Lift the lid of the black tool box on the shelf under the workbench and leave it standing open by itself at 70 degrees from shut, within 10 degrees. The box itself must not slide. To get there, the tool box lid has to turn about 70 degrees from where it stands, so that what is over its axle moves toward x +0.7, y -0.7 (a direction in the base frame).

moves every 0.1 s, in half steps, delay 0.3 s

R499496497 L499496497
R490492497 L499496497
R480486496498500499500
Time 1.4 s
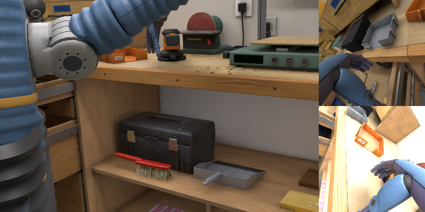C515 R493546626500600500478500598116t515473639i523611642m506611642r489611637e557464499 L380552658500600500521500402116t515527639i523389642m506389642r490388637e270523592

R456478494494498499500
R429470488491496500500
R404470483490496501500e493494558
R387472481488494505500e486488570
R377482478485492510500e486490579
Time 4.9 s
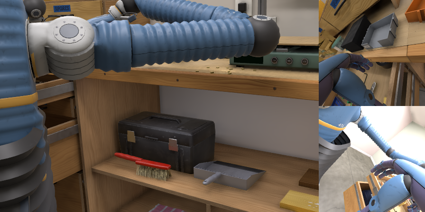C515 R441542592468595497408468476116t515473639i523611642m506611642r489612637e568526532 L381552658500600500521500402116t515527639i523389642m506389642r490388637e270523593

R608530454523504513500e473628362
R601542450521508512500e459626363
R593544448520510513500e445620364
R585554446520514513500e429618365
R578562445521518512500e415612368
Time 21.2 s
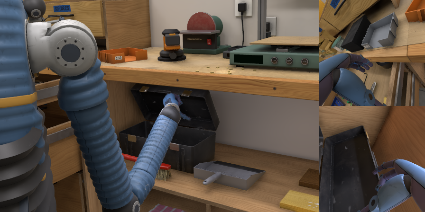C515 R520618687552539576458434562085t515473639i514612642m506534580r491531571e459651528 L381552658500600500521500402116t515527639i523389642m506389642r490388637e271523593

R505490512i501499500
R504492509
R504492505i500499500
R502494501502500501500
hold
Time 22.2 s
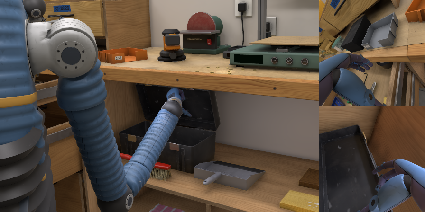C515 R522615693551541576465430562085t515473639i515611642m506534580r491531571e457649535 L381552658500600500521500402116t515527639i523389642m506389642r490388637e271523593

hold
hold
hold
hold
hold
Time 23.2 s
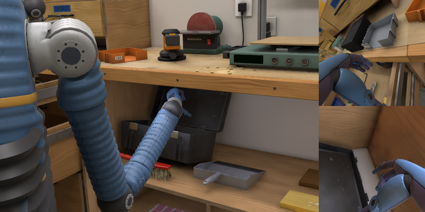C515 R522615693551541576465430562085t515473639i515611642m506534580r491531571e456649536 L381552658500600500521500402116t515527639i523389642m506389642r490388637e271523593

R503478568516512516500t500509501i500490500
R504476571516514516500t500507502i500490500
R503478573516514516500t500510500i500490500
R502476572518514517500i500490500
R503476573518514517500t500506499i500490500
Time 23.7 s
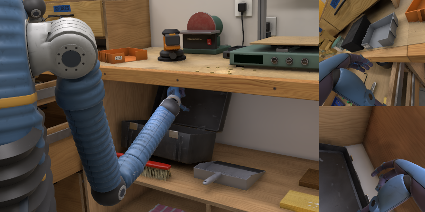C515 R523612705552539576477421557066t515485641i515598642m506534580r491531571e449645549 L381552658500600500521500402116t515527639i523389642m506389642r490388637e271523593

R503476573518514517500t500505500i500489500
R506476572516514516500t500507498i500489500
R509478571516512516500t500508499i500489500
R517480569516512516500t500507501i500494500
R523484565516514516500t499507501i499496500
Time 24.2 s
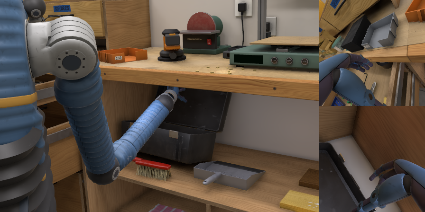C515 R525607727556535575499410544047t515495643i515579642m506534580r491531571e443633572 L380552658500600500521500402116t515527639i523389642m506389642r490388637e271523593

R528484557516512516500t499509501i499496500e547450556
R528488548513510514500t500511501i500497500e550456546
R525490530509508509500t500503501i501497500m500499499r500500499e539466533
R514492517506504506500t500503500i501495499m500499497r500501497e522476522
R504492505t499502500i499500500m500499500r501500500
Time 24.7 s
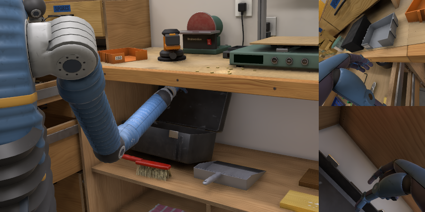C515 R531604745560533573516406529030t515507644i515568642m506535580r491531571e452621587 L381552658500600500521500402116t515527639i523389642m506389642r490388637e271523593

Rt499504500i499502500r500500501
R498494499t499501500i500502500
Rt499504500i501497499m501499499r500500499
Rt499501500i500500501m501499501r500499500
Ri500501501
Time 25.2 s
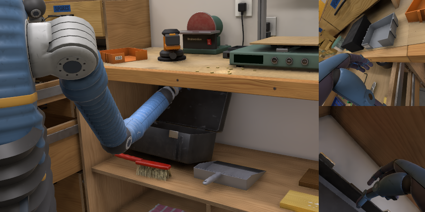C515 R534603749560532573521405525025t516511644i515567642m506535580r491532570e454618590 L381552658500600500521500402116t515527639i523389642m506389642r490388637e271523593

Rt499505501i500498500m500499499r500500499
R497492496t499502500i500501500m500499501r500501500
Rt499501500i500500499
Rt499501499i500502500r500500501
hold
hold
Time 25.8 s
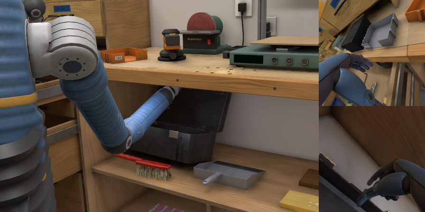C515 R534603749560532573521405525023t516513645i515566642m506536580r491532570e454618590 L381552658500600500521500402116t515527639i523389642m506389642r490388637e271523593

Rt498501500
R503494504
R507496513499498502500
R513500518t499504500i500498500
R517508523496498503500i500497499m500499499r500500499
R520512522496500503500t499501500i500499500m500499500r500500501
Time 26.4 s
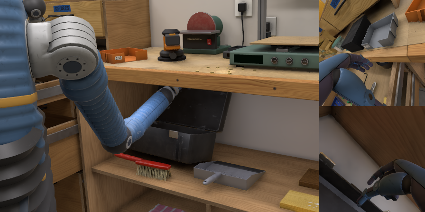C515 R535603750560533573521406525023t516514644i515567642m506536580r491531570e455617591 L381552658500600500521500402116t515527639i523389642m506389642r490388637e271523593

R517508519496500503500t499503500i500497500r500500501
R511508513496500503500t499505500i500497501
R507504508i500496500
R504500505499500502500t499505500i500497500
Rt498501500i499500500
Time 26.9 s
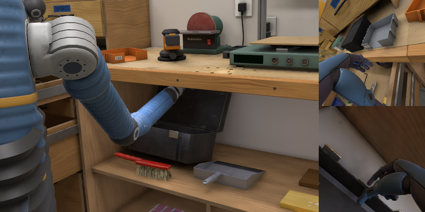C515 R539608756559536572523407528018t516516644i515563642m506536580r491531571e461611595 L381552658500600500521500402116t515527639i523389642m506389642r490388637e271523593

Rt498504500i500496499m500498499r500500498
Rm500499497r500500496
Rm500499496
Rt499504500m501500496r500500496
Rt499504500i500498500m501499496r500501497
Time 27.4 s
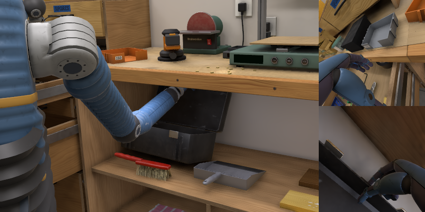C515 R540608757559537572524407529013t516520645i515559641m506536579r491531569e462610596 L381552658500600500521500402116t515527639i523389642m506389642r490388637e271523593

hold
Rt499504500i500498500r500501498
Ri500498500m500499497
Rt499504500
Rt499504500m500499497
Rt499504500i500498499
Rt499504500m501499497
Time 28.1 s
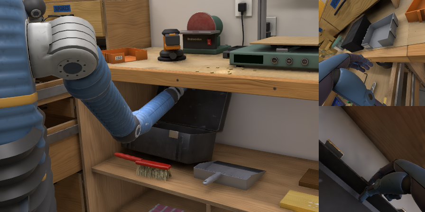C515 R540609757559537572524407529009t516522645i516556641m506536575r491533563e462610596 L381552658500600500521500402116t515527639i523389642m506389642r490388637e271523593

Ri500499500
Rm500499498
Rt499504499
hold
hold
hold
hold
hold
hold
hold
hold
Rm500499499
hold
hold
hold
hold
hold
hold
hold
hold
Rt500503499
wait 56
R496496498
R497498496
hold
Rm500499500
R496494498
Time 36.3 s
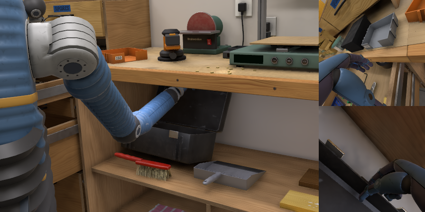C515 R540609757559537572523407529006t516525644i516555641m506536575r491533563e462610596 L381552658500600500521500402116t515527639i523389642m506389642r490388637e271523593

hold
Rt500503498i500497499
hold
Ri500497500
hold
Ri500499500
Rt499500499
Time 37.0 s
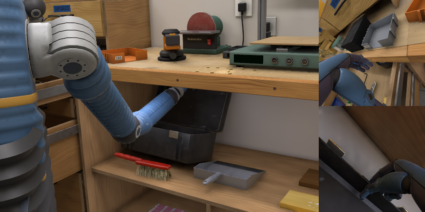C515 R540610757558537572524407529001t517529644i516553641m506536575r491533563e462610596 L381552658500600500521500402116t515527639i523389642m506389642r490388637e271523593

R497490496t499505499i500495498m500499499
R495488493t499508499i500493497m500501497r500501498
R491486488501500498500r500501497
R485482482504500497500m500500497r500501497
R480478475505500496500t500507500m500500497r500501497
R476476469506500494500m501500496
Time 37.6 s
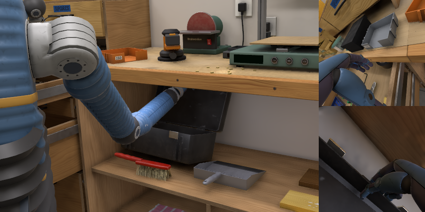C515 R539609756559537572523407529000t516529644i515551640m506537573r491533562e462611595 L381552658500600500521500402116t515527639i523389642m506389642r490388637e271523593

R474474465507500495500r500502498
R472476464507500495500i501495498
R473476467507500495500t499508500m500500496
R474478468507500495500
R476480469507500495500
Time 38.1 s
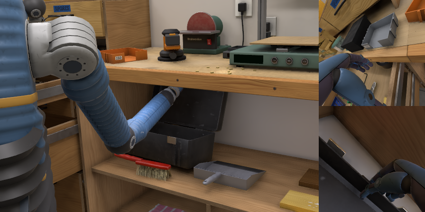C515 R533605748560530574518405524000t516528645i515550640m507537572r491536558e456620588 L381552658500600500521500402116t515527639i523389642m506389642r490388637e271523593

R479482472507502495500i500496499m500500496
R481482473507502495500
R481484473507500495500
R477484471507500495500m501500497
R474484468508500493500i501497498
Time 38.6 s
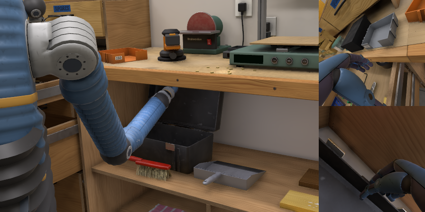C515 R527601741562522576514402517001t516528645i515550641m506537569r491536558e454626580 L381552658500600500521500402116t515527639i523389642m506389642r490388637e271523593

R472484464511500492500
R470486463512500491500e524522465
R468488459513500489500m500500497e527522464
R468490459513500489500e519520465
R468492459514500492500
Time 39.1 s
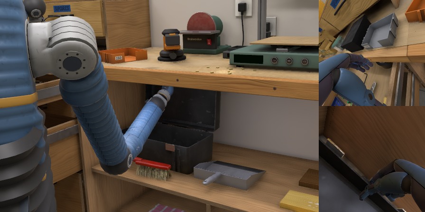C515 R521599733563511577507401509002t516527645i516550640m507537569r491536558e456632572 L381552658500600500521500402116t515527639i523389642m506389642r490388637e271523593

R470492463512500491500
R473494467509500491500
R479496472508500493500t500511499i500496499
R483498477507500495500
R487496482506500497500
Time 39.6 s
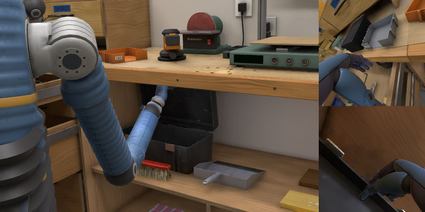C515 R513598723563496577497400497003t516526645i516551640m506537568r491536558e459638563 L380552658500600500521500402116t515527639i523389642m506389642r490388637e271523593

R491494488
hold
hold
R498492499
R504490505496500503500
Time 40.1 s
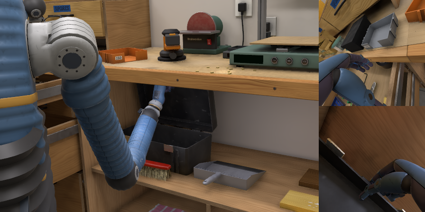C515 R510599720563491577494400493003t516526645i515551641m506537568r491536558e460639560 L381552658500600500521500402116t515527639i523389642m506389642r490388637e271523593

R511490513493500505500
R519488524491500509500
R526488532487500511500
R531490540484500512500
R531492542483500514500
R532494541483500514500
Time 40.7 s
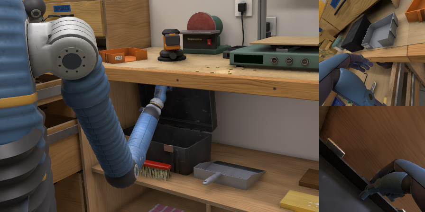C515 R514598724563497578498400498003t516526645i515551641m506537568r491536558e459637564 L381552658500600500521500402116t515527639i523389642m506389642r490388637e271523593

R531496540485500515500
R526498535487500511500
R523496529488500509500
R518494521492500507500
R514490517i501498499
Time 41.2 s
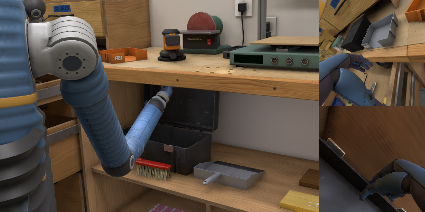C515 R522600735562514577509401511002t516527645i516550641m506537568r491536558e455630575 L381552658500600500521500402116t515527639i523389642m506389642r490388637e271523593

R511488513
R510488510i500499499
R507488508
R506490506
R502492501i500499500
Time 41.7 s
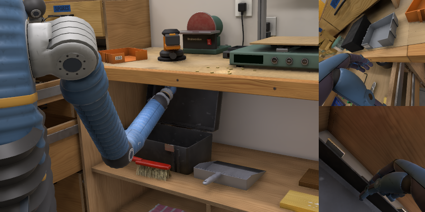C515 R526601741562519576512402515002t516526645i516549640m506537568r491536558e456627579 L381552658500600500521500402116t515527639i523389642m506389642r490388637e271523593

R501496498
hold
hold
Ri500498499
R498494499
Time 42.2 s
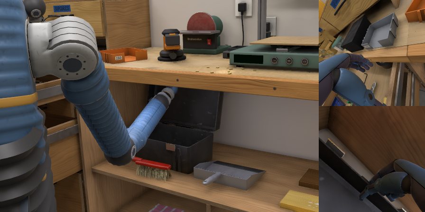C515 R527602742562519576512402515001t517527645i516550641m506537568r491536558e458625581 L381552658500600500521500402116t515527639i523389642m506389642r490388637e271523593

hold
R499490497500500500500
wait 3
R499494497t499505500i500499500m500500499
Rt500501500i500499500
Rt500499500i500501500m500500499
hold
Rt499500500i500502500
Rt499500500i500502500
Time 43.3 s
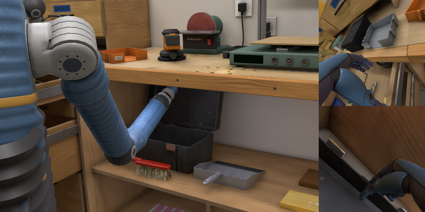C515 R528601742562519576512402515003t517526645i516550641m506537568r491536558e458625581 L380552658500600500521500402116t515527639i523389642m506389642r490388637e271523593

Rt499499500i500502500
Rt499499500
R497496496t499499500i500501500m500499500r500500501
R492502493499498502500i500503501m500498506r500498505
R489502491496496503500t498500500i499504501m500500505r500498506
R487496486499498502500i499504501m500499508r500498507
R483492481504500497500r500498506
R478490474508500493500m501498505r500498504
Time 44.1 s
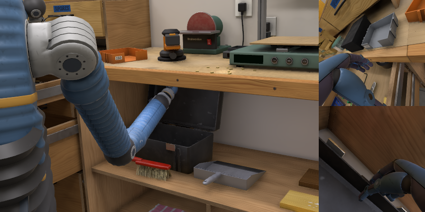C515 R527603742561520577513402516007t517524645i515556641m506535571r491535561e456626580 L381552658500600500521500402116t515527639i523389642m506389642r490388637e271523593

R474488468509500491500m501500503
R471488461512500491500
R466490458516500488500i501498499m500500503
R463492455517500486500
R464494453516500488500i501497499
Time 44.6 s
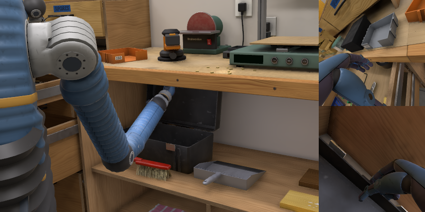C515 R522601736561515578509401512008t517524645i514560642m506535575r491532568e456632573 L381552658500600500521500402116t515527639i523389642m506389642r490388637e271523593

R465500456516500488500
R468502459513500489500
R472502464512500491500t499500499m500500503
R475504470512500491500i500497500
R480502475511500492500
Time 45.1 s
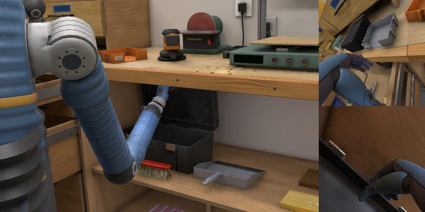C515 R513600725562497578498400498008t517524645i515559642m506535575r491532568e460638562 L380552658500600500521500402116t515527639i523389642m506389642r490388637e271523593

R482504479507500495500
R486500483505500496500i500497499
R491500488505500496500
R494500490
Ri500497499
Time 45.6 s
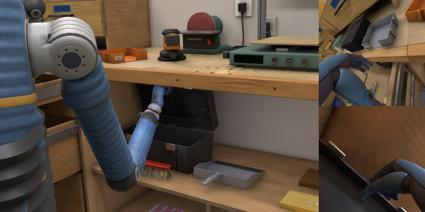C515 R508601718561487578492401490007t517525644i515559643m506535577r491532568e461640558 L381552658500600500521500402116t515527639i523389642m506389642r490388637e271523593

R497496496501500498500
Rm500500502
hold
Ri500497498
Rt499499499
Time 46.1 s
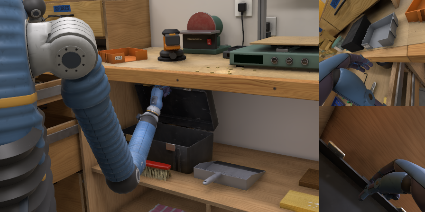C515 R507602716561484578490401488007t517525644i515558642m506535577r491532568e462641556 L381552658500600500521500402116t515527639i523389642m506389642r490388637e271523593

R497496496
R495494493i500497499
R493494492503500499500
R493496492504500497500i500497500
R495496493m500500502
R495496493
R496496495503500499500i500498500
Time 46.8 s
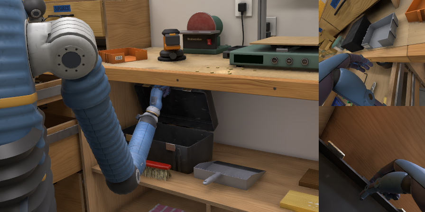C515 R506602715561483577489402486005t517527644i515557641m506535577r491532568e462641555 L381552658500600500521500402116t515527639i523389642m506389642r490388637e271523593

R497496496
hold
Ri500499500
hold
hold
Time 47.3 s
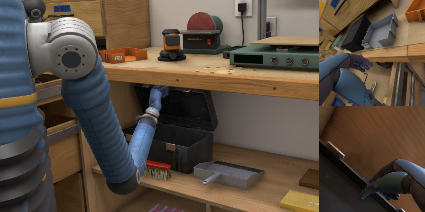C515 R505602714561481577489402485005t517527644i515557642m506535577r491532568e462641555 L381552658500600500521500402116t515527639i523389642m506389642r490388637e271523593

Rt499496498i500500499
Rt499495499i500503500
hold
Rt498493498
Rt498495498m500499503r500500501
Ri500501500m500500503r500500502
Rm500500504
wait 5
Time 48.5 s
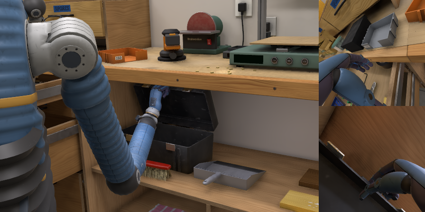C515 R505602714561481577489402485006t517527644i515561642m506535581r491532570e462641555 L381552658500600500521500402116t515527639i523389642m506389642r490388637e271523593

hold
hold
hold
Rt499490498i500504500
Rt499487498i500507500
Rt499485498i500508500
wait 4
R496494495
